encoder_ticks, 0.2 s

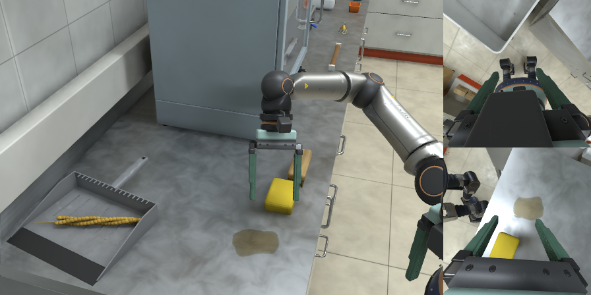R joints 28 106 -10 101 -49 88 -52, 356 -402 87, 23 42 -88, 88 -47 1, 80. L joints 148 5 -108 75 -32 97 -116, 348 -6 196, 0 0 -100, 0 -100 0, 80. Torso joints 158. Camera 814 246 736, -38 -74 -56, -89 46 0
2367,3259,1936,3192,1492,3045,1458,80,3729,2110,814,2902,1678,3154,723,80,158

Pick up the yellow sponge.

2403,3348,1807,3193,1602,3002,1362,80,3730,2109,814,2902,1678,3154,723,80,158
